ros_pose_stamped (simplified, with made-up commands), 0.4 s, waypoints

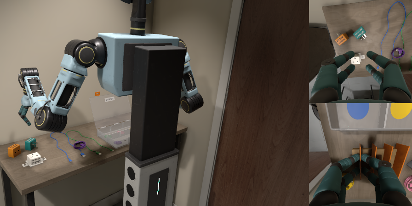R 294 -358 801, 1 1 -100, 99 10 1, 0, tips 19 -8 131, 19 8 132, -19 8 132, -19 -8 132. L 375 344 934, 0 0 -100, 0 -100 0, 26, tips 19 21 131, 19 -21 131, -19 -21 131, -19 21 131. Base. Camera -855 647 1465, 72 -61 -33, -62 -78 8
right_pose: {position: {x: 0.2936, y: -0.3585, z: 0.8011}, orientation: {x: 0.671, y: 0.742, z: 0.004, w: 0.000}}
right_gripper: {position: 0.0002}
right_thumb: {thumb_x: 0.0186, thumb_y: -0.0084, thumb_z: 0.1314}
right_index: {index_x: 0.0186, index_y: 0.0080, index_z: 0.1317}
right_middle: {middle_x: -0.0186, middle_y: 0.0082, middle_z: 0.1318}
right_ring: {ring_x: -0.0186, ring_y: -0.0082, ring_z: 0.1318}
left_pose: {position: {x: 0.3755, y: 0.3441, z: 0.9338}, orientation: {x: -1.000, y: 0.000, z: 0.001, w: 0.000}}
left_gripper: {position: 0.0262}
left_thumb: {thumb_x: 0.0186, thumb_y: 0.0214, thumb_z: 0.1310}
left_index: {index_x: 0.0186, index_y: -0.0210, index_z: 0.1309}
left_middle: {middle_x: -0.0186, middle_y: -0.0210, middle_z: 0.1309}
left_ring: {ring_x: -0.0186, ring_y: 0.0210, ring_z: 0.1308}
base: {forward: 0.0000, left: 0.0000, turn_left: 0.000}

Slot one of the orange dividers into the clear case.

right_pose: {position: {x: 0.2936, y: -0.3578, z: 0.8247}, orientation: {x: 0.669, y: 0.743, z: 0.004, w: 0.000}}
right_gripper: {position: 0.0000}
right_thumb: {thumb_x: 0.0186, thumb_y: 0.0131, thumb_z: 0.1181}
right_index: {index_x: 0.0186, index_y: -0.0243, index_z: 0.1087}
right_middle: {middle_x: -0.0186, middle_y: -0.0245, middle_z: 0.1088}
right_ring: {ring_x: -0.0186, ring_y: 0.0245, ring_z: 0.1088}
left_pose: {position: {x: 0.3755, y: 0.3440, z: 0.9338}, orientation: {x: -1.000, y: 0.000, z: 0.000, w: 0.000}}
left_gripper: {position: 0.0264}
left_thumb: {thumb_x: 0.0186, thumb_y: 0.0216, thumb_z: 0.1311}
left_index: {index_x: 0.0186, index_y: -0.0214, index_z: 0.1309}
left_middle: {middle_x: -0.0186, middle_y: -0.0214, middle_z: 0.1309}
left_ring: {ring_x: -0.0186, ring_y: 0.0214, ring_z: 0.1309}
